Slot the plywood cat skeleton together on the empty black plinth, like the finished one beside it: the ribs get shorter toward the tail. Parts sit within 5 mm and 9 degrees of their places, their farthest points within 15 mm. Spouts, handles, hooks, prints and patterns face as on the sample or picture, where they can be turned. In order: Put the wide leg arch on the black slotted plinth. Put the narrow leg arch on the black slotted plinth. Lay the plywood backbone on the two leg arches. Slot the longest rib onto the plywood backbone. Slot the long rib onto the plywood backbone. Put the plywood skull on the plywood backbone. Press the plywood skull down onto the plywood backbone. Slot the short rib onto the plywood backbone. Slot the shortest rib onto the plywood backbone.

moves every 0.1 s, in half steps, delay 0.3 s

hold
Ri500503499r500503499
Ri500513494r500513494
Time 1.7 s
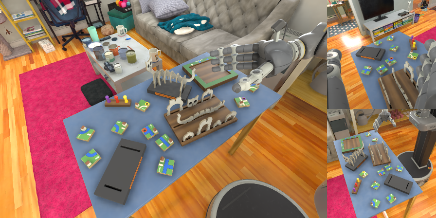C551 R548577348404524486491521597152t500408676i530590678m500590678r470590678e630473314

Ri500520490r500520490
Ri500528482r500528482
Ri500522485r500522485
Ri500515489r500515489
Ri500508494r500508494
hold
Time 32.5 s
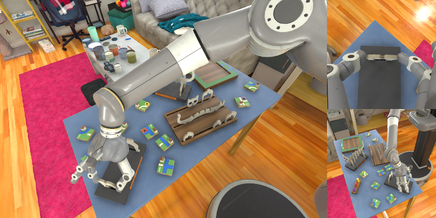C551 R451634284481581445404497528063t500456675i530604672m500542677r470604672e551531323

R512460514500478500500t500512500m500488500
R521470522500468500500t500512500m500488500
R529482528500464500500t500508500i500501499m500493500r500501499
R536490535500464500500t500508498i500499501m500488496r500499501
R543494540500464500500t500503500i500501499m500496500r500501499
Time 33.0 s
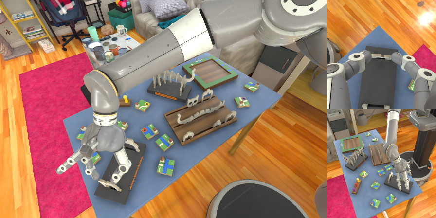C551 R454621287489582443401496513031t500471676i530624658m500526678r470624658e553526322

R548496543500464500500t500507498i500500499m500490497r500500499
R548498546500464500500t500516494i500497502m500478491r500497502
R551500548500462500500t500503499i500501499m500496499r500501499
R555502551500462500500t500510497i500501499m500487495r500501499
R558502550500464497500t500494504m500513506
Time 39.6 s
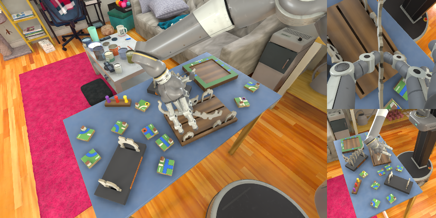C551 R522627350554582480478491403000t500488675i530596676m500510678r470595676e565523333

R446482462500536500500
R443482460499538502500
R443482460499538502500
R443484460499536502500
R444484458499536502500
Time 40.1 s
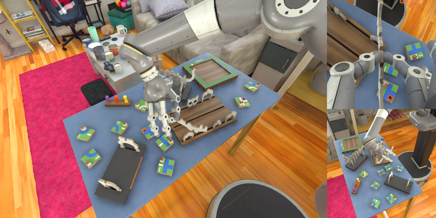C551 R504621338543582461442491419000t500488675i530594676m500510678r470594677e560529331

R444484461499538502500
R444484461500538500500
R444484461500538500500
R446484459499536502500
R447484460500536503500e511488505
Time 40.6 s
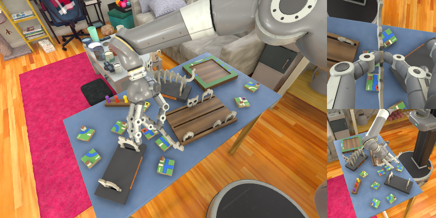C551 R489617328528581449420491441000t500488675i530594676m500510678r470594677e558530330

R449486462500538503500
R449486464499538502500
R453488467499538502500
R455490466500538503500
R459490468500538503500
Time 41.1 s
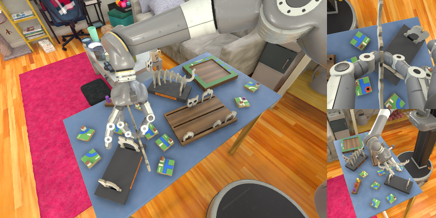C551 R472613315507581442403491477000t500488675i530594676m500510678r470594677e559527329

R462492471500538503500
R465496473502536501500
R473502479502534501500
R482506485500532503500
R491516491499522502500
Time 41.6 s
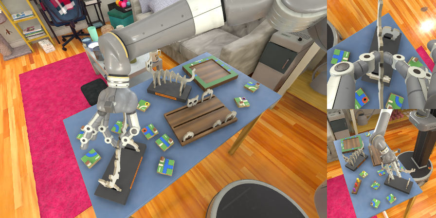C551 R461610307487581443401491509000t500488675i530594676m500510678r470594677e561521329

R497528498499512502500
R500526500
R502512501
hold
hold
